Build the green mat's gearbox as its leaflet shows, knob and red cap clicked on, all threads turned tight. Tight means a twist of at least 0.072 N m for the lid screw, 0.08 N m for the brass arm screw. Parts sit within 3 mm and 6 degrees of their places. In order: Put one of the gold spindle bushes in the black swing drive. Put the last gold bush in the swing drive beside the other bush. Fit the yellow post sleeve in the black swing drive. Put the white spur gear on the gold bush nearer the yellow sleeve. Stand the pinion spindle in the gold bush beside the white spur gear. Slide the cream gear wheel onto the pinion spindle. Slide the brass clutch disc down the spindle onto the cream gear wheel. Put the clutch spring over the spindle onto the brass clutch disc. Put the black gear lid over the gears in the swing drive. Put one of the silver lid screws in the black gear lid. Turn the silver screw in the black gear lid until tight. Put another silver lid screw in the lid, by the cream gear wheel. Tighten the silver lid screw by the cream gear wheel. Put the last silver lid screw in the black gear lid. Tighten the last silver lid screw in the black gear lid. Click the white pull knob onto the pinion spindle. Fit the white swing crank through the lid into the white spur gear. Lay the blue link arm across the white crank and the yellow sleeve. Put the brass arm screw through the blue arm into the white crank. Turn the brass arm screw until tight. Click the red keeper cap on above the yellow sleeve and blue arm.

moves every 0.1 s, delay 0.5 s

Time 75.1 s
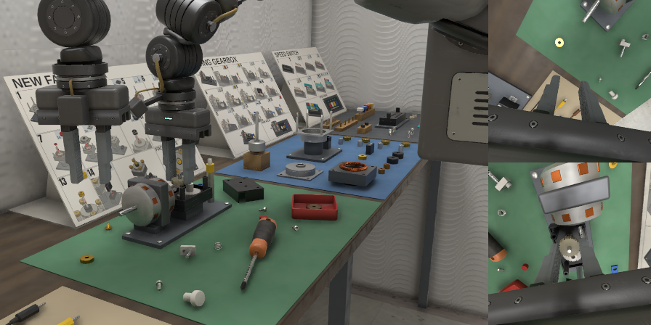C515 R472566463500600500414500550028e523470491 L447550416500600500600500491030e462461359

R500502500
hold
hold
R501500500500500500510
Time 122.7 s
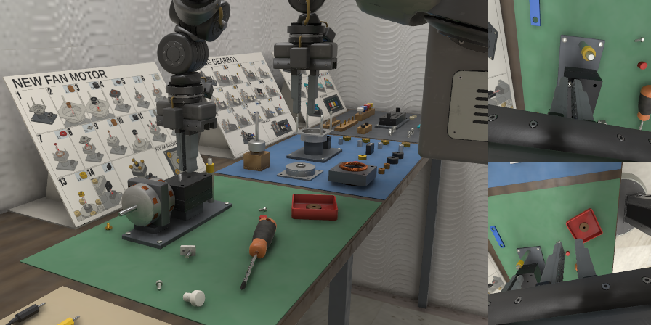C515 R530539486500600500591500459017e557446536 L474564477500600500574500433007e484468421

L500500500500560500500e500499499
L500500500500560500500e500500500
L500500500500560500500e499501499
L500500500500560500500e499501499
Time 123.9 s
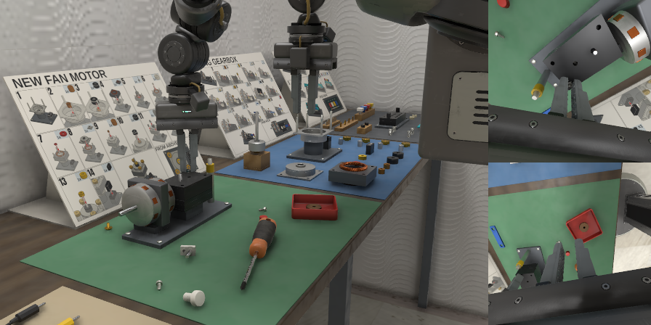C515 R530539486500600500591500459017e557446536 L474564477500600500400500493007e485468421

L500500500500559500500
L500500500500559500500e506490503
L500500500500552500500
L500500500500531500500
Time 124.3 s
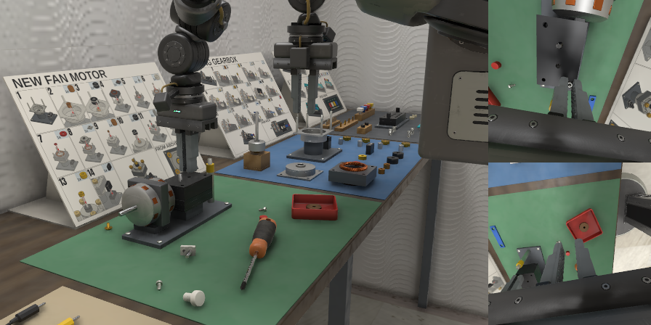C515 R530539486500600500591500459017e557446536 L474564477500600500424500565007e484468421

L500500500500513500500
hold
hold
L500500500500499500510
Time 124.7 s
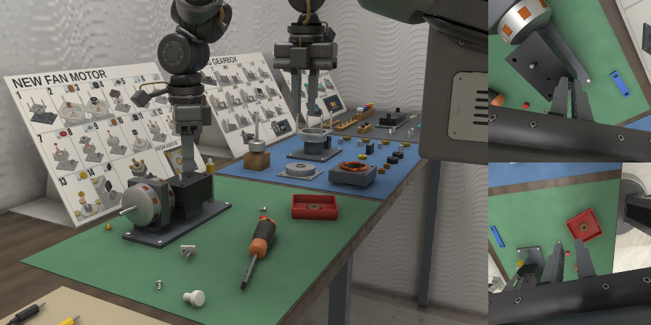C515 R530539486500600500591500459017e557446536 L474564477500600500491500600007e486466421

L500500500500499500507
hold
hold
L500500500500499500500
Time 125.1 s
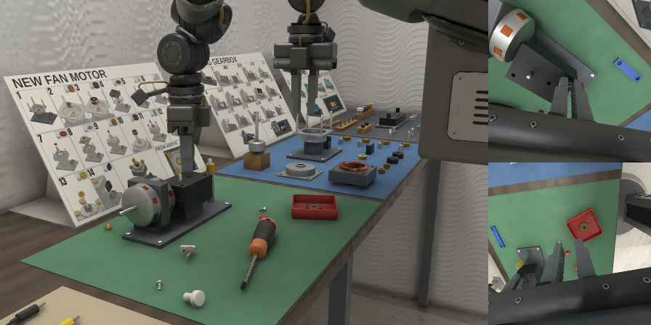C515 R530539486500600500591500459017e557446536 L474564477500600500510500599007e487464422

L500499500500483500500
L500499500500462500500
L500499499500446500500
L500500499500440500500
L500500500500440500500
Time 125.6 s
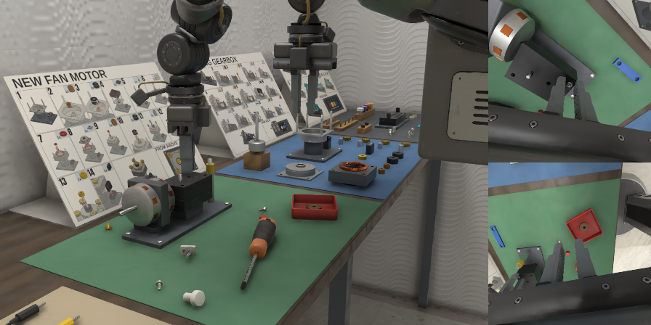C515 R530539486500600500591500459017e557446536 L474564477500600500509500600014e487464422

L500500500500440500500
L500500500500440500500
L500500500500440500500
L501500500500440500500
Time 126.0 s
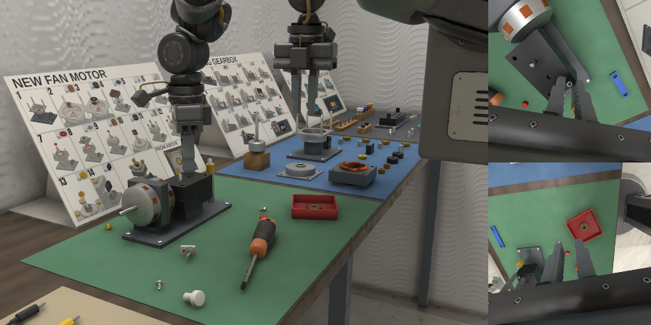C515 R530539486500600500591500459017e557446536 L474564477500600500470500596014e485467421

L500500500499440500500e499507500
L500500499499441500500e501503502
L500500500500441500500e500500500
L501500500500440500500e500499500
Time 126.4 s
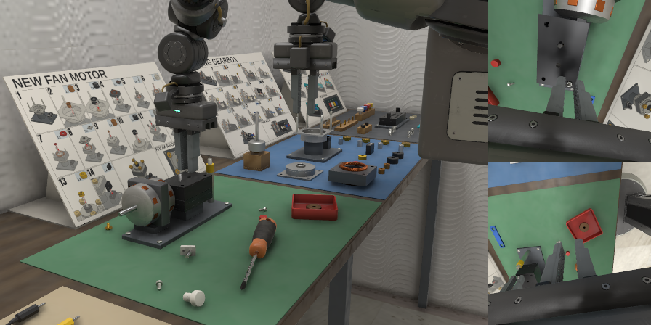C515 R530539486500600500591500459017e557446536 L474564477500600500412500547014e482472419

L500500500500440500500e500500500
L499499499500440500500e500499500
L500500500500440500500e500499500
L500500500500440500500e500500500
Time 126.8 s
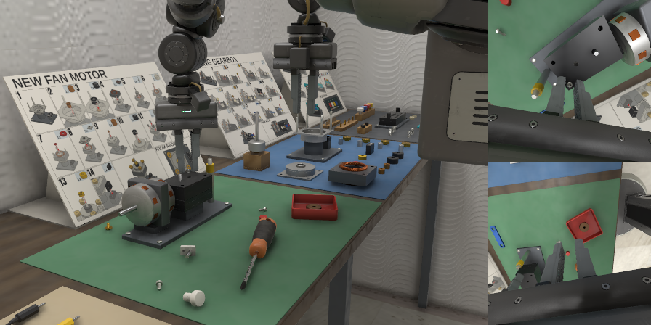C515 R530539486500600500591500459017e557446536 L474564477500600500404500471014e481476419

L501500500500440500500e501501502
L500500500500440500500e500501500
L500499499500440500500e501500502
L500499499500441500500e500499500
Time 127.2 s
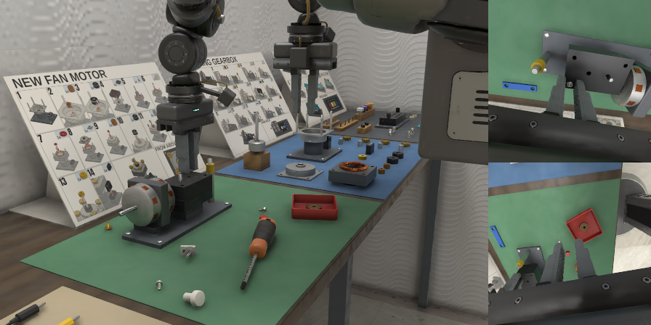C515 R530539486500600500591500459017e557446536 L474564477500600500452500412014e481476419

L500499500500440500500e500500500
L500500500500441500500e501501502
L500500500500440500500e501501502
L500500500500441500500e501498501
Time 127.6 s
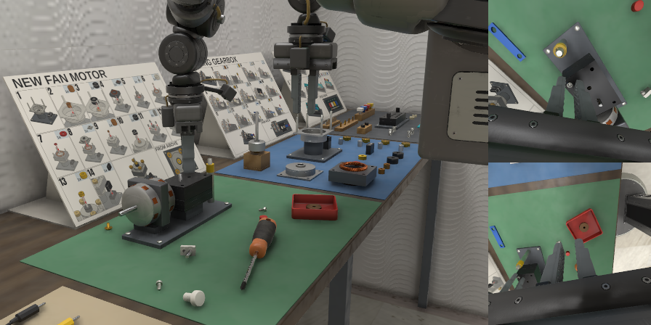C515 R530539486500600500591500459017e557446536 L474564477500600500528500404014e481476419

L500501500500440500500
L500500499500440500500e500500500
L500501499500441500500
L501500499500457500500e500499500
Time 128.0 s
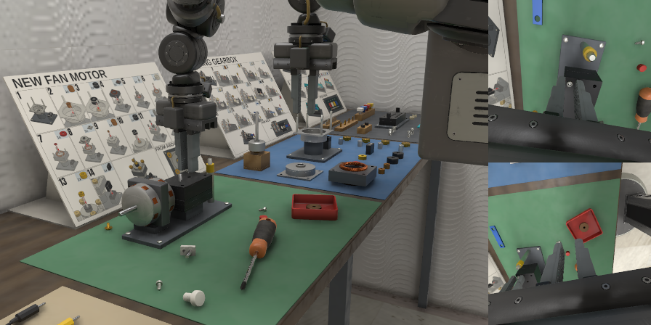C515 R530539486500600500591500459017e557446536 L474564477500600500587500451014e481476419

L501500500
L500500500500495500500
L500500500500499500486
L500500500
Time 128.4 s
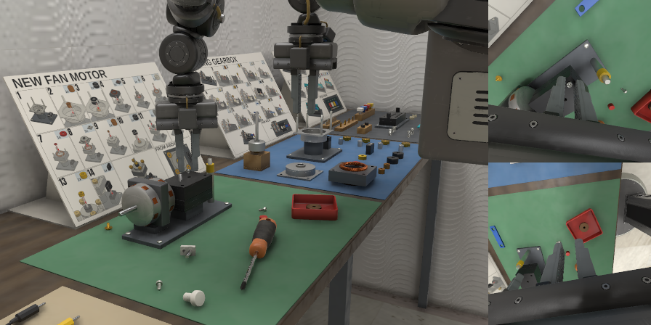C515 R530539486500600500591500459017e557446536 L474564477500600500597500526014e481477419

hold
hold
L500500500500502500500
L500500500500518500500
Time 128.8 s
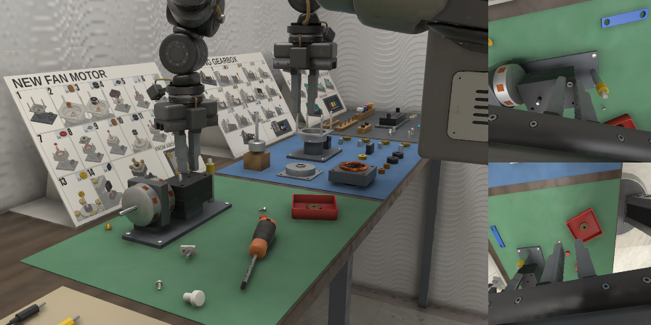C515 R530539486500600500591500459017e557446536 L474564477500600500580500560014e481476419

L500500500500539500500
L500500500500554500500
L500500500500559500500e506484503
L500500500500559500500
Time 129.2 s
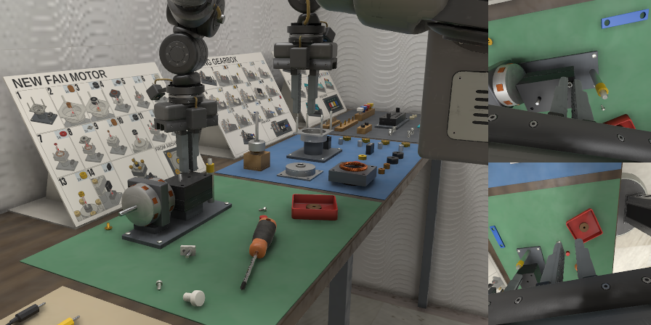C515 R530539486500600500591500459017e557446536 L474564477500600500580500560007e481476419

L500500500500560500500
L500500500500560500500e504491502
L500500500500560500500e502496501
L500500500500560500500e501498500
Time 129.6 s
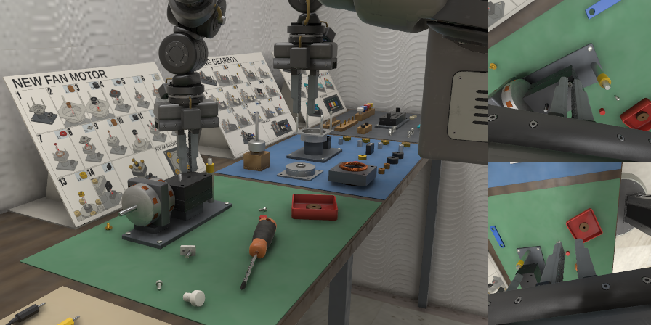C515 R530539486500600500591500459017e557446536 L474564477500600500597500524007e482474419

L500500500500559500500e501499500
L500500500500560500500e500499499
L500500500500560500500e500500500
L500500500500559500500e500500500
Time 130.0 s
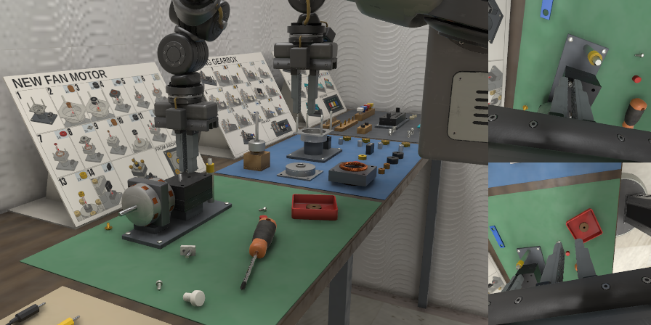C515 R530539486500600500591500459017e557446536 L474564477500600500586500449007e484469420

L500500500500559500500e500500500
L500500500500559500500e499500498
L500500500500560500500e499500498
L500500500500560500500e500499499
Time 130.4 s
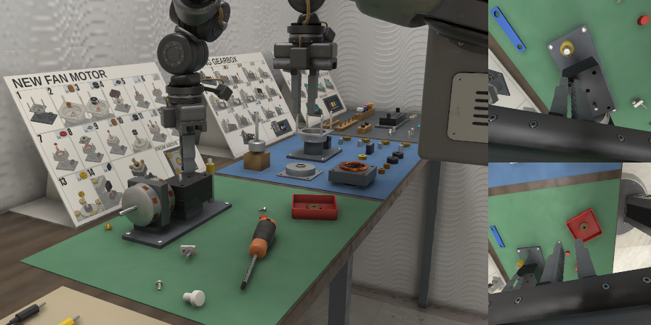C515 R530539486500600500591500459017e557446536 L474564477500600500526500403007e484468421

L500500500500560500500e500500500
L500500500500560500500e499501499
L500500500500559500500e499501499
L500500500500559500500e500500500
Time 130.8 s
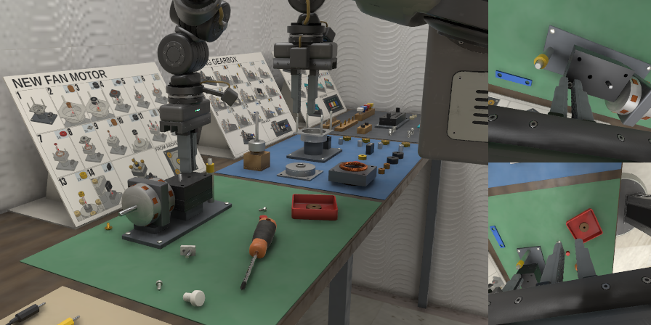C515 R530539486500600500591500459017e557446536 L474564477500600500451500413007e484468421

L500500500500560500500e500500500
L500500500500560500500e500500500
L500500500500560500500e500500500
L500500500500560500500e500499500
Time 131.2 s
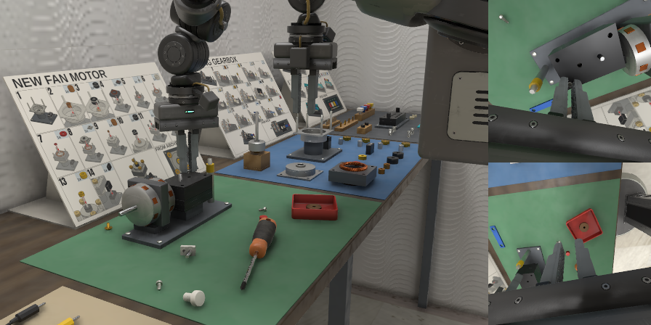C515 R530539486500600500591500459017e557446536 L474564477500600500404500473007e484469421

L500500500500560499500
L500500500500560499500
L500500500500558500500
L500500500500542501500
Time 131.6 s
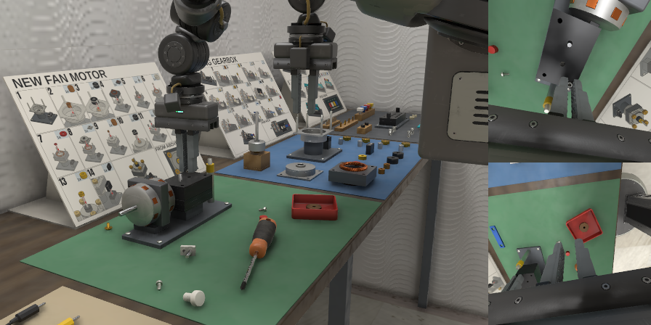C515 R530539486500600500591500459017e557446536 L474565477500600500412500548007e484469421

L500500500500522500500
hold
hold
hold
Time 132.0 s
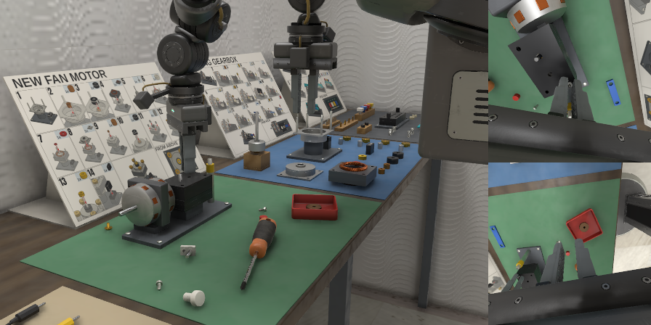C515 R530539486500600500591500459017e557446536 L474565477500600500471500596007e485467421

L500500500500499500510
L500500500500500500507
hold
hold
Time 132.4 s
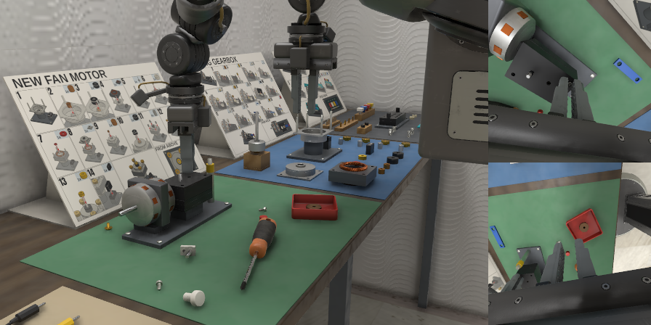C515 R530539486500600500591500459017e557446536 L474565477500600500509500600007e487464422

L500500500500491500500
L500499500500469501500
L500499500500449500500
L500499499500438500500
L499500499500436500500
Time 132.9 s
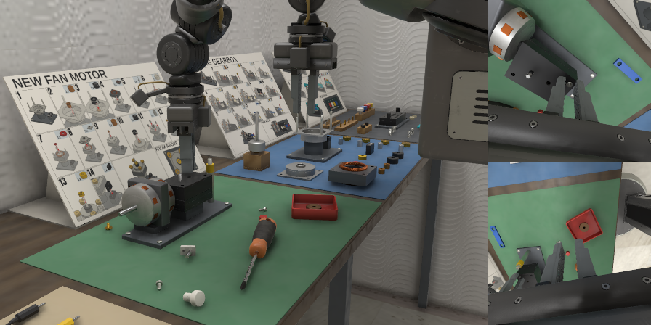C515 R530539486500600500591500459017e557446536 L474565477500600500509500600014e487464422

L500500500500436500500
L500500500500436500500
L501500500500436500500
L501500500499436500500
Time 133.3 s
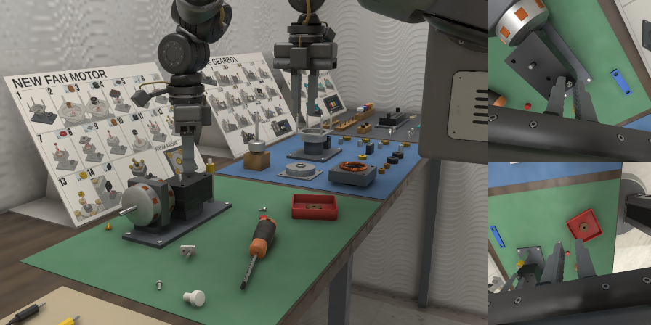C515 R530539486500600500591500459017e557446536 L475564477500600500476500597014e485466421

L500500500499437500500e498509499
L500500499500437500500e500503501
L500500499500436501500e499501499
L500499500500436500500e500499500
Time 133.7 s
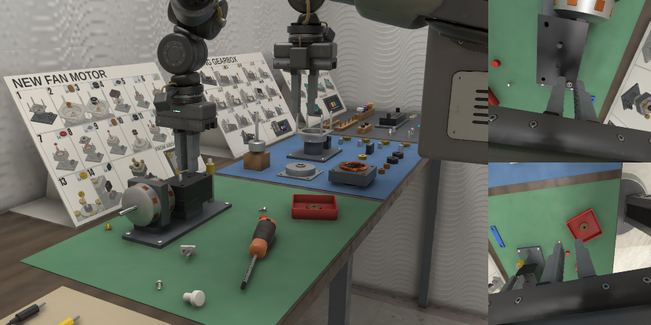C515 R530539486500600500591500459017e557446536 L474564477500600500412500547014e482472420

L500500500500435500500e501498501
L500500500500436500500
L500500500500435500500e500500500
L500500500500436500500e500500500
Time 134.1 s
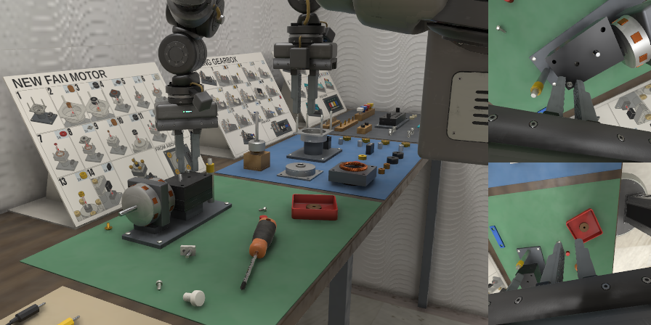C515 R530539486500600500591500459017e557446536 L474564477500600500406500466014e481476419

L500500500500436500500e502497502
L501500499499436500500e500501500
L500500499500436500500e500500500
L500500500500436500500e500500500
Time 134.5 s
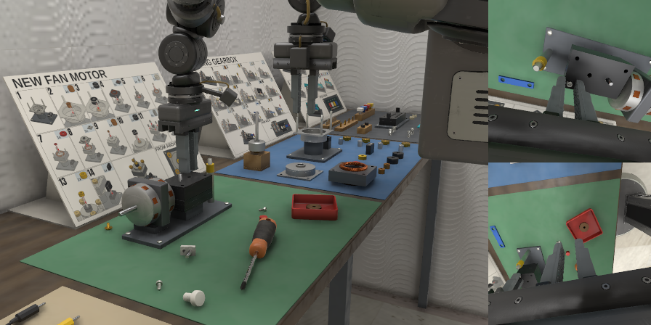C515 R530539486500600500591500459017e557446536 L474564477500600500462500408014e481476419

L500500500500436500500e500500500
L500499500500435500500e500500500
L500500499500435500500e500499500
L500500500500435500500e500501500
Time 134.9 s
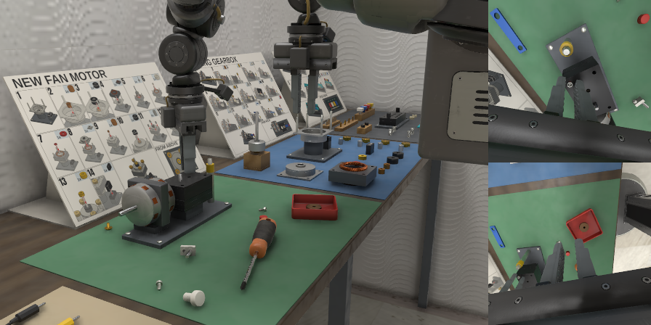C515 R530539486500600500591500459017e557446536 L474564477500600500543500410014e481476419

L500501500500436500500e500501500
L500501500500445500500
L500500500500466500500
hold
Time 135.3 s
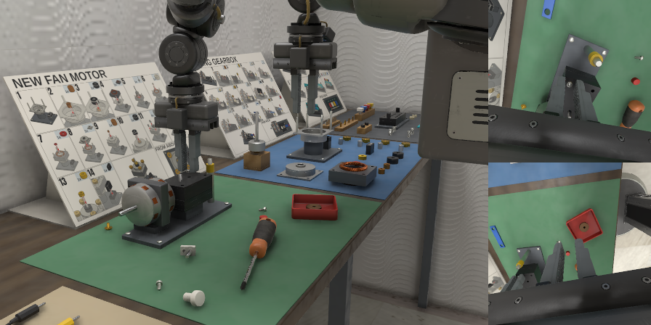C515 R530539486500600500591500459017e557446536 L474564477500600500596500471014e481476419

hold
L501500499500500500486
hold
hold
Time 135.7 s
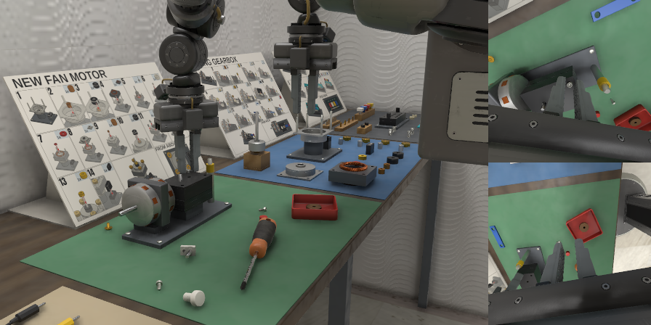C515 R530539486500600500591500459017e557446536 L474565477499600500587500549014e481477419

hold
hold
hold
L500500500500508500500
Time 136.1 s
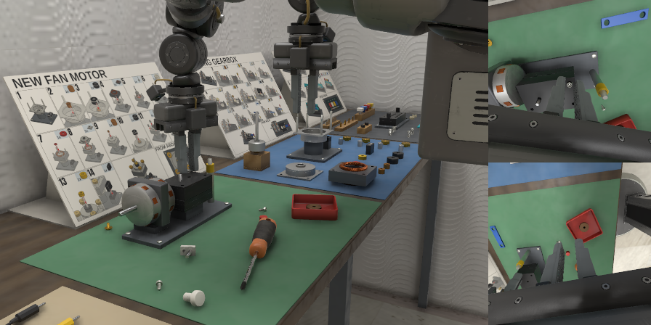C515 R530539486500600500591500459017e557446536 L474565477500600500580500560014e481477419

L500500500500528500500
L500500500500547500500
L500500500500558500500e505486503
L500500501500560500500
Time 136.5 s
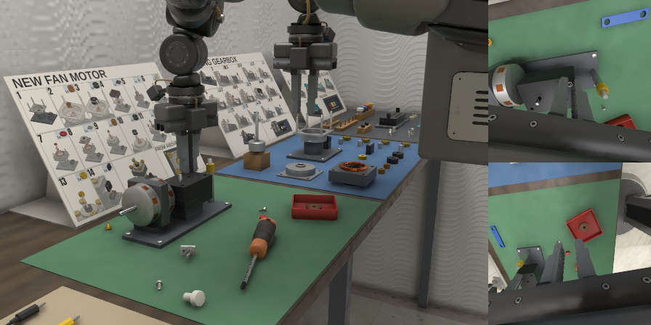C515 R530539486500600500591500459017e557446536 L474565477500600500580500560007e481477419

L500500501500560500500
L500500501500559500500e507484503
L500500501500559500500e506488503
L501500500500560500500e503493501
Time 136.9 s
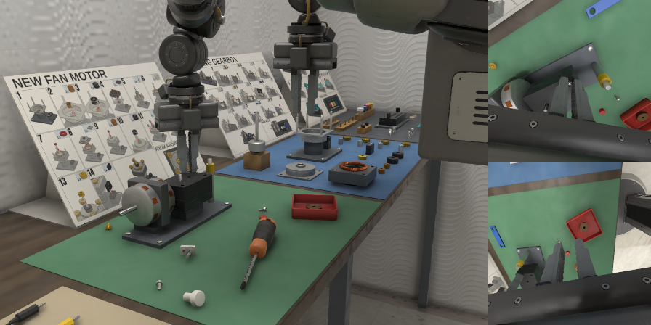C515 R530539486500600500591500459017e557446536 L474565477500600500597500524007e481476419

L501500500500560500500e500499500
L501500500500559500500e500500500
L501500500500559500500e499501499
L501500500500560500500e499501499
